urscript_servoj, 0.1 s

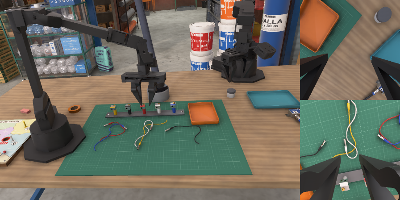R joints 74 3 111 -7 69 -60, 176 -149 102, 10 -7 -99, -69 -72 -2, 28. L joints 52 4 101 3 75 53, 281 177 139, -4 -2 -100, -3 100 -2, 66. Camera 812 -440 484, -79 38 -47, 48 87 -9
servoj([1.2930, 0.0449, 1.9310, -0.1233, 1.2068, -1.0411]) # right
rq_move(147) # right
servoj([0.8997, 0.0651, 1.7713, 0.0459, 1.3106, 0.9211]) # left
rq_move(0) # left

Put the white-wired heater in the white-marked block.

servoj([1.2829, 0.0775, 1.9493, -0.1107, 1.1480, -1.0717]) # right
